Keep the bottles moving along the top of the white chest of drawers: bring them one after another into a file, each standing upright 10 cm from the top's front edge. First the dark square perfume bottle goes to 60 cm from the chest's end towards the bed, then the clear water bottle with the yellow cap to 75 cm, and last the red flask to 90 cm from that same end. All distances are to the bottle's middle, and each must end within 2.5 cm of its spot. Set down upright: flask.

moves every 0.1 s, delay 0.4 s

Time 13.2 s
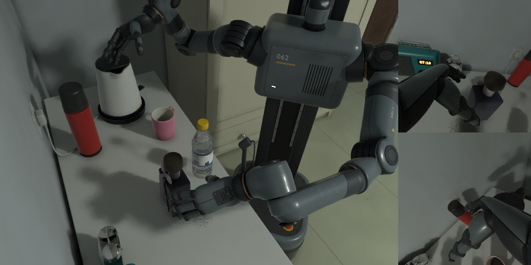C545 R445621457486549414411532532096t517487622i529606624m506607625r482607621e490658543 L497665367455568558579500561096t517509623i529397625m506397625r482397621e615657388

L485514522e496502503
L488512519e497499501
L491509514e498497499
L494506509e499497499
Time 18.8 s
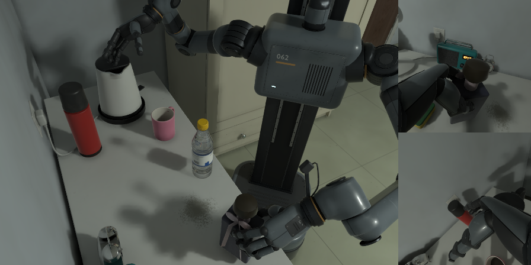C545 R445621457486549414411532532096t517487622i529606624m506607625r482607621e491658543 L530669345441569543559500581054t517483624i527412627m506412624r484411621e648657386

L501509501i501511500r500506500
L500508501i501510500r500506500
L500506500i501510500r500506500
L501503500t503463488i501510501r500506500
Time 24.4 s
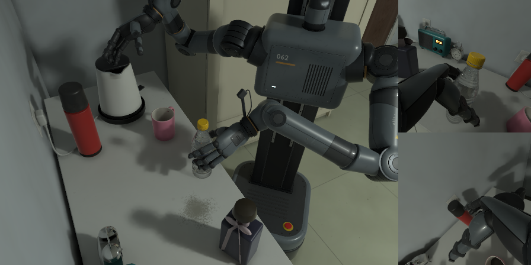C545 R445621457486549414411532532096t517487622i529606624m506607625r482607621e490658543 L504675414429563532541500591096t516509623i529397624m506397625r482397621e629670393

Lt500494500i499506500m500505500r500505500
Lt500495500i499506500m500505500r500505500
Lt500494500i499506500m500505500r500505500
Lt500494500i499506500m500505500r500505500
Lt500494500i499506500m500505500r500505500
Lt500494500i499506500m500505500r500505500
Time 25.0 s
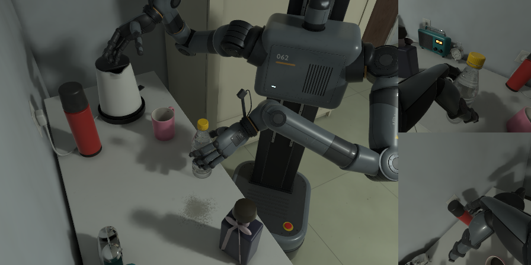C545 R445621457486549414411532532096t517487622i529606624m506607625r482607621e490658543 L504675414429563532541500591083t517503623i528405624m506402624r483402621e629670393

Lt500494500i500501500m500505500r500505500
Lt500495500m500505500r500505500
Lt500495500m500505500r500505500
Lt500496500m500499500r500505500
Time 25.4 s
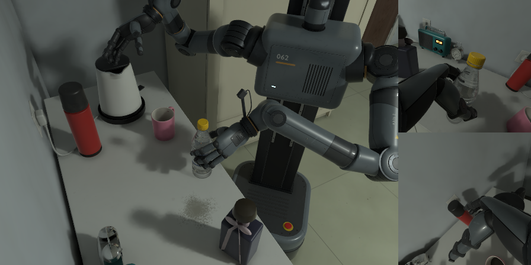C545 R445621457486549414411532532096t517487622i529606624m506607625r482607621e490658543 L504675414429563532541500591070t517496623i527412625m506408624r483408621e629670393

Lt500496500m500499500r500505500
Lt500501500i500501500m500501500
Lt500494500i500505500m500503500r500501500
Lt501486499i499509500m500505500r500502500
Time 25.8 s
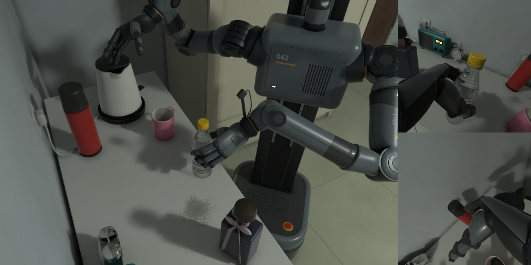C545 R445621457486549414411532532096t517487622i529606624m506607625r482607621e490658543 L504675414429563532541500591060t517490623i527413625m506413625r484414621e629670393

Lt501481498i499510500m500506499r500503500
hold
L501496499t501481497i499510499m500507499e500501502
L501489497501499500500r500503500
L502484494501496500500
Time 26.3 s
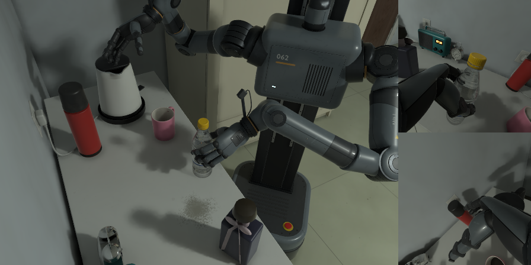C545 R445621457486549414411532532096t517487622i529606624m506607625r482607621e490658543 L504675414429563532541500591057t517488624i527416625m506413625r484417621e629670393

L503482489500492500500
L505483483499488501500
L506485479500485501500
L506490477500484500500e494489493
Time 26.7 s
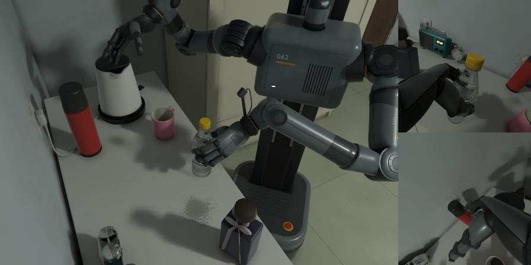C545 R445621457486549414411532532096t517487622i529606624m506607625r482607621e491658543 L504673413429563531540499592054t516486624i527418624m506414624r484417621e629670393

L505494477500483500500e493482489
L505498476500482500500e493475486
L505499477500483500500t504482497e492468484
L505500477500483499500e491467485
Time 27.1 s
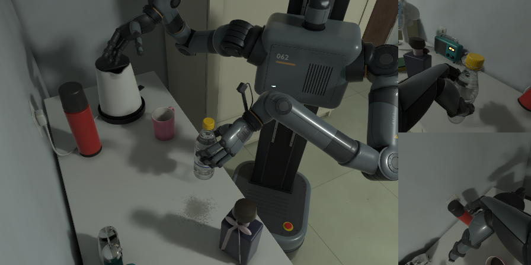C545 R445621457486549414411532532096t517487622i529606624m506607625r482607621e491658543 L506667405424563517522499598054t516486623i527418624m506414624r484417621e627669392

L505502477500483499500e489470489
L505504478500483500500e489476493
L504504480499485500500e489481496
L503504484499488500500e490486498
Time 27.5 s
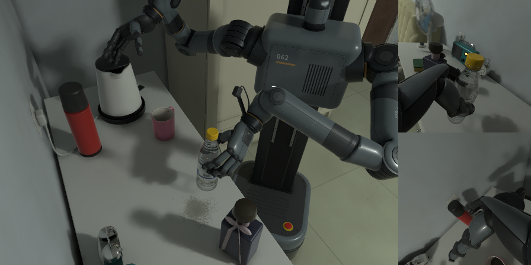C545 R445621457486549414411532532096t517487622i529606624m506607625r482607621e491658543 L508666393422563497495500600054t516486623i527418624m506414624r484417621e624659386

L503503489500491500500e493491499
L502501494500494500500e495495500
hold
hold
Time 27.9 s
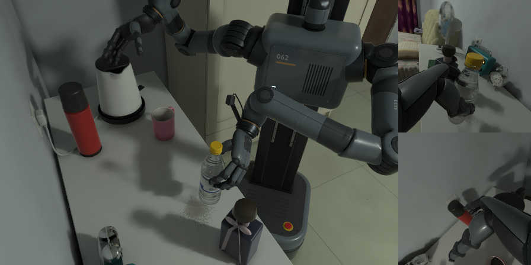C545 R445621457486549414411532532096t517487622i529606624m506607625r482607621e491658543 L510668383425563478472500596054t517486623i527417624m506414624r484417621e620648383

hold
hold
L500503501502500498500
L499507502503500497500e497495499
L498510502503500497500e495492499
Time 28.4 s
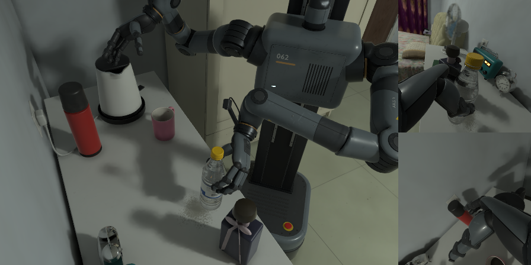C545 R445621457486549414411532532096t517487622i529606624m506607625r482607621e491658543 L510669380427563472465500594054t517486623i527417624m506414624r484417621e617645383

L498510501502500498500e496493499
L499509502e497493499
L501506501501500499500e498493499
hold
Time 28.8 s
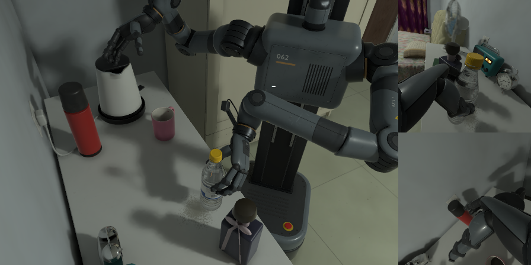C545 R445621457486549414411532532096t517487622i529606624m506607625r482607621e491658543 L510671381428565474465498594054t517486623i527417624m506414624r484417621e616645383

L501503500
hold
hold
L500504499t500486499i500507500m500505500
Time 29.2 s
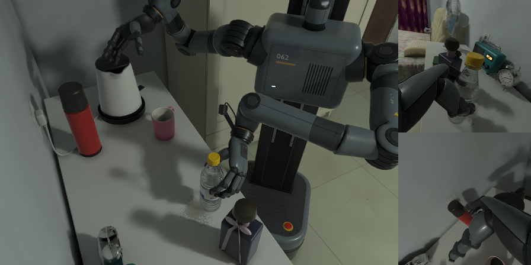C545 R445621457486549414411532532096t517487622i529606624m506607625r482607621e491658543 L509675381430567475465497594054t518486623i527417624m506414624r484418621e615642383

L500503499t500495500i500502500m500502500r500501500e499494499
Lt500501500i500499500m500499500r500499500
Lt500501500m500498500r500498500
Lt500501500i500498500m500498500r500497500
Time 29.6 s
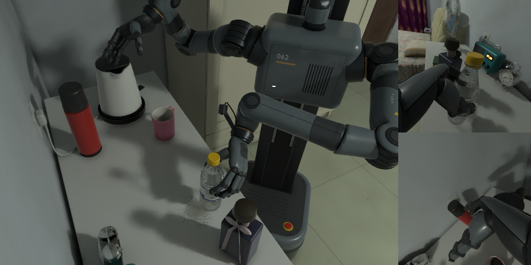C545 R445621457486549414411532532096t517487622i529606624m506607625r482607621e491658543 L509675381430567475465497594054t519486623i527417624m506414624r484418621e615641383

Lt500501500i500497500m500497500r500497500
Lt499506500i501494500m500494500r499494500
Lt499513500i501490500m500489500r499490500
R499500500 L502499500t498519499i501489501m500486500r499487500
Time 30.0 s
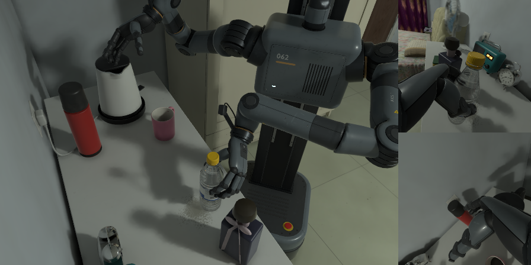C545 R445621457486549414411532532096t517487622i529606624m506607625r482607621e491658543 L509675381430567476465497593058t519489624i527416624m506413624r484417621e614640382

R495502500501502502500 L507496502t499518498i501486500m500486500r499485500e503489497
R489505499502504504500 L514492505i501490499r499491500e507479494
R480508497504506506500 L524486507t500503499i501493499r499493500e513466492
R472511495505508507500 L534480508r500496500e520457492
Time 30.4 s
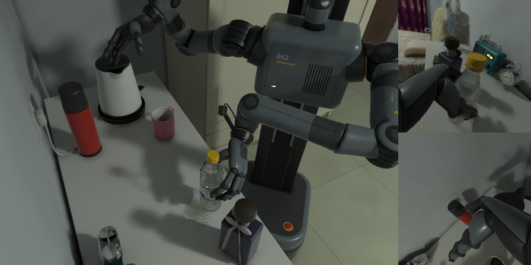C545 R445621457486549414411532532096t517487622i529606624m506607625r482607621e491658543 L509676381430567476465497593077t518499624i528407625m506404625r483408621e614640382

R467514494507510509500 L540474507500499500500e526463494
R463515492508511510500 L542471505
R463515489509510509500 L541467501
R467514487508509508500 L539464496
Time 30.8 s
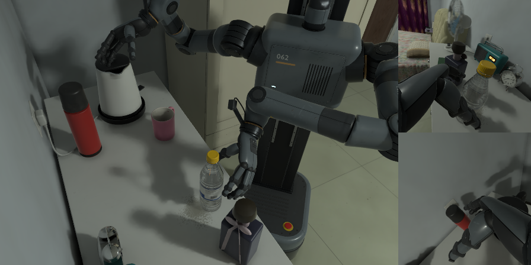C545 R438624456477552417412524540096t517487622i529606623m506607625r482607621e491657544 L517671383430567476465497593096t517513622i529395624m506393625r482395621e618631380

R475511489506507506500 L537463491
R484508491505504504500 L535463488
R492504495503502502500 L531464487
L526467486500501499500
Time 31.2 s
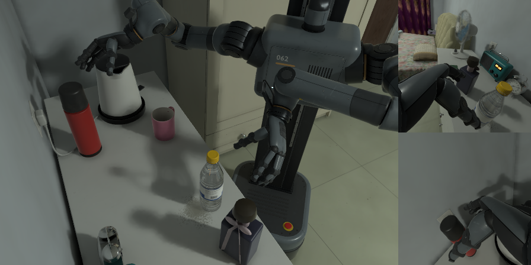C545 R421631452459557429416507554096t517487622i529606623m506607625r482607621e486652543 L535658385430567475464497593096t517513622i529395624m506393625r482393621e632618378

L519475489
L513483493
L506491496
hold
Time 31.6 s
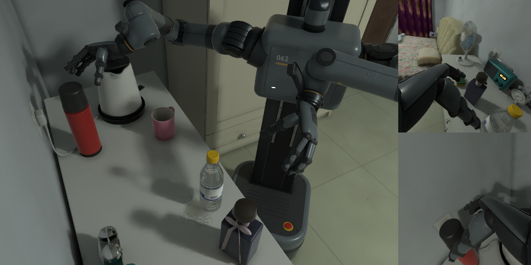C545 R415634449452559435419500559096t517487622i529606623m506607625r482607621e482647541 L550642380430567475464497593096t517513622i529395624m506393625r482393621e652610382

hold
hold
hold
hold
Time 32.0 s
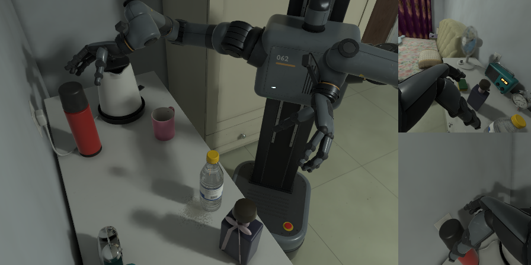C545 R415634449452559435419500559096t517487622i529606623m506607625r482607621e482647541 L555635378430567476465497594096t517513622i529395624m506393625r482393621e662607385

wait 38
R498505498
R496513495
R493521492
R491529489
R490534487
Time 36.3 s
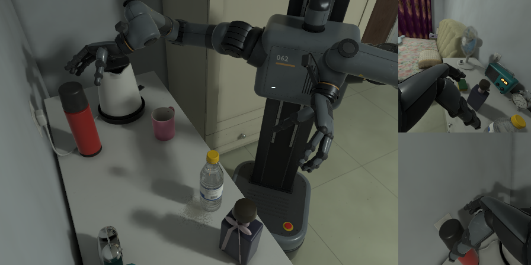C545 R415634449452559435419500559096t517487622i529606623m506607625r482607621e482647541 L554636378430567476465497593096t517513622i529395624m506393625r482393621e662607385

R489535486
R490530488
R493524491
R496516494
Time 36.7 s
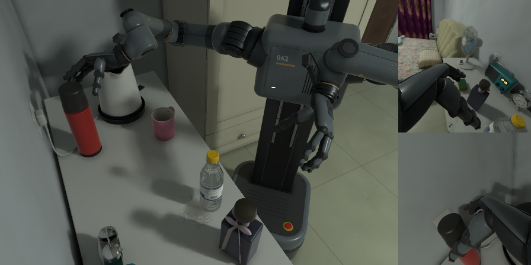C545 R412642445452559435419500559096t517487622i529606623m506607625r482607621e482648540 L554636378430567476465497593096t517513622i529395624m506393625r482393621e662607385

R497510497
R498505498
hold
hold
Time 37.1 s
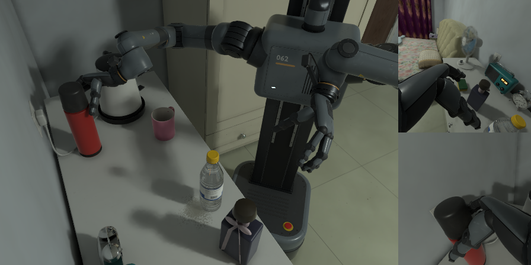C545 R408656440452559435419500559096t517487622i529606623m506607625r482607621e480649538 L554636378430567476465497593096t517513622i529395624m506393625r482393621e662607385

hold
hold
hold
hold
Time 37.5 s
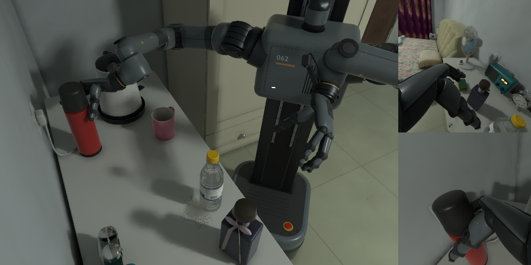C545 R407659439452559435419500559096t517487622i529606623m506607625r482607621e479649537 L554636378430567476465497593096t517513622i529395624m506393625r482393621e662607385

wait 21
Rt500503501i500497501m500497500r500497500
Rt500504501i500496501m500495500r500495500
Rt500504501i500496501m500495500r500495500
Rt500504501i499494500m500495500r500495500
Rt500507501i499494500m500495500r500495500
Rt500507500m500495500r500495500
Ri500495500m500495500r500495500
Rt500504500i499495500m500495500r500495500
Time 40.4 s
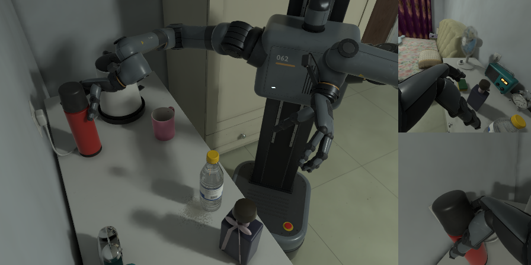C545 R407659439452559435419500559094t517491623i529601625m506602625r483602621e479649538 L554636378430567476465497593096t517513622i529395624m506393625r482393621e662607385

Rt500505500i500495500m500495500r500495500
Rt500506500i500495500m500495500r500495500
Ri500495500m500495500r500495500
Rt499500500i499495500m500495500r500495500
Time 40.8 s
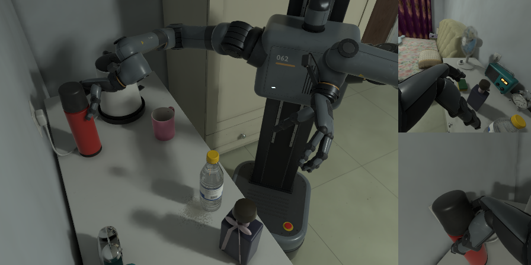C545 R407659439452559435419500559081t517499624i528595625m506596625r483596621e479649538 L554636378430567476465497593096t517513622i529395624m506393625r482393621e662607385

Ri500499500m500495500r500495500
Rt500509500i500496500m500498500r500495500
Rt501526499i499488500m500496500
R501500500t503540494i498480499m500491499
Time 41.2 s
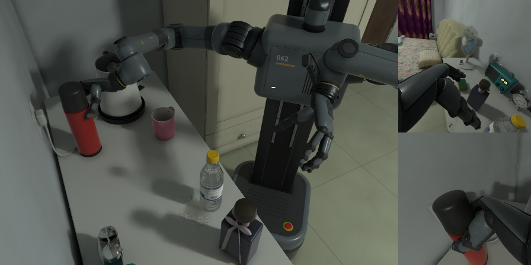C545 R407659439452559435419500559070t517503623i527589625m506590625r484590621e479649537 L554636378430567476465497593096t517513622i529395624m506393625r482393621e662607385

R501499500t503542493i498477498m500488499
R503493500500499500500t503541492i498475497m500486498r500494500 L500500500
R507487499500497500500
R517484496499493500500t505540492
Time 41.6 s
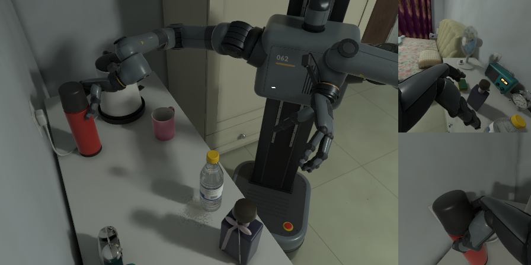C545 R407659439452559435419500559066t517505624i527588625m506589625r484584621e479649537 L554636378430567476465497593096t517513622i529395624m506393625r482393621e662607385

R526482493500489500500t506541492
R533484492500485500500
R536488491500483500500
R537491490500483500500
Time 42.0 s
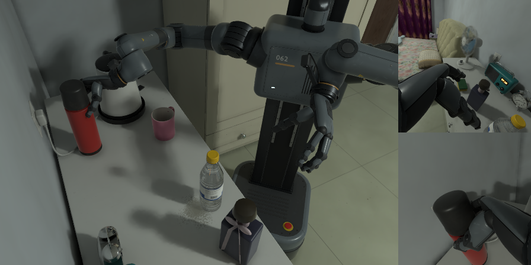C545 R409657439454559434418500557065t515506624i527587625m506589625r484584621e480649538 L554636377430567476465497593096t517513622i529395624m506393625r482393621e662607385

R537492490500483500500
R538494489499483500500
R538495489499483500500
R537496490500482500500
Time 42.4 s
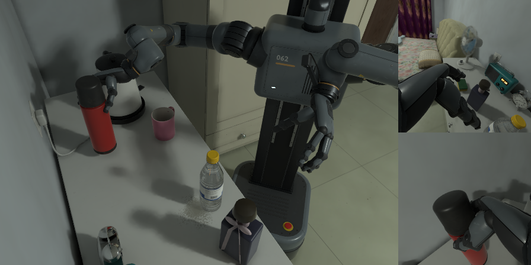C545 R422651435468559426408500539065t516506624i527587625m506589625r484584621e484649542 L554636377430567476465497593096t517513622i529395624m506393625r482393621e662607385

R536497490500482500500t506541492r500494499
R536499490500483500500
R537500489500483499500
R537501489500483499500
